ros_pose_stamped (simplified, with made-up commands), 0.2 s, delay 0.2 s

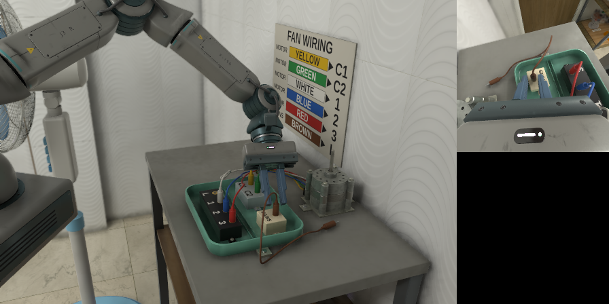R 280 -521 64, -65 -26 -71, -37 93 0, 21. Base. Camera -452 -598 491, 89 22 -40, 24 -97 0
pose: {position: {x: 0.2799, y: -0.5208, z: 0.0641}, orientation: {x: 0.173, y: -0.909, z: 0.073, w: 0.372}}
gripper: {position: 0.0207}
base: {forward: 0.0000, left: 0.0000, turn_left: 0.000}

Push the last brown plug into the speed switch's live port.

pose: {position: {x: 0.2921, y: -0.5274, z: 0.1095}, orientation: {x: 0.084, y: -0.950, z: 0.086, w: 0.287}}
base: {forward: -0.0001, left: 0.0000, turn_left: 0.000}
